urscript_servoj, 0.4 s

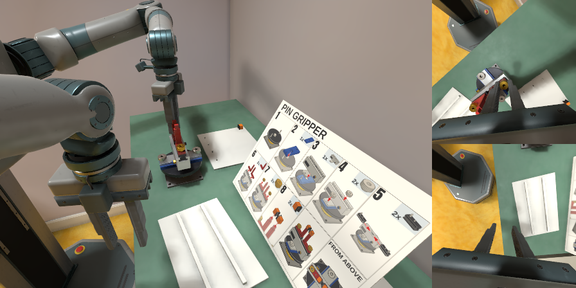R joints 120 44 -121 126 -78 70 158, 486 -218 149, 0 0 -100, 99 10 0, 44. L joints 106 44 -104 123 99 -82 -114, 500 194 151, 0 0 -100, 19 98 0, 23. Torso joints 673. Base. Camera 666 -471 519, -4 84 -55, 100 2 -3
servoj([2.0882, 0.7666, -2.1131, 2.1995, -1.3639, 1.2289, 2.7653]) # right
rq_move(166) # right
servoj([1.8561, 0.7616, -1.8071, 2.1441, 1.7228, -1.4323, -1.9841]) # left
rq_move(210) # left
set_torso([0.673])
set_base([0.000, 0.000, 0.0000])

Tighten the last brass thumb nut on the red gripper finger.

servoj([2.0863, 0.7665, -2.1144, 2.2000, -1.3667, 1.2271, 2.7664]) # right
servoj([1.8285, 0.7648, -1.7741, 2.1464, 1.7090, -1.4556, -2.6744]) # left
rq_move(254) # left
set_torso([0.674])
set_base([0.000, 0.000, -0.0003])
